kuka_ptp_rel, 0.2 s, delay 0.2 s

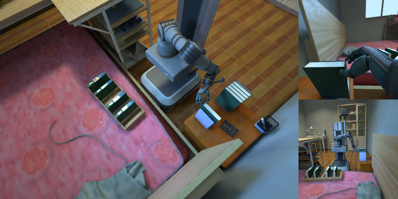R joints -66 68 42 115 61 -105 36, 130 417 262, 42 72 -55, 91 -34 24, 33, tips 13 17 105, 18 62 105, 3 62 106. Torso joints 248. Base. Camera 555 509 1135, -20 -35 -92, -77 64 -8

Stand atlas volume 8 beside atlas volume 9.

PTP_REL {A1 -0.59, A2 -3.60, A3 -1.19, A4 2.32, A5 2.19, A6 1.87, A7 0.78}
GRIP(33.9)
